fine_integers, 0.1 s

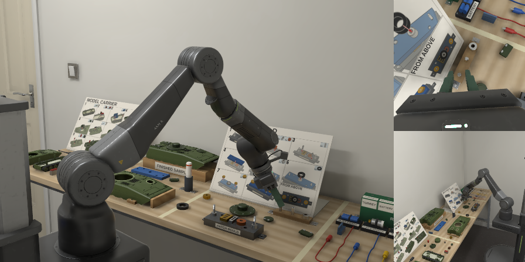R 697 -206 50, 29 -40 -87, -80 -59 0, 28. Base. Camera -489 -840 593, 74 64 -22, 66 -75 2
69707,-20588,4984,25221,-12719,6742,2797,0,0,0

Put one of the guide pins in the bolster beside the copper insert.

69850,-20776,4482,25220,-12722,6756,2797,0,19,1
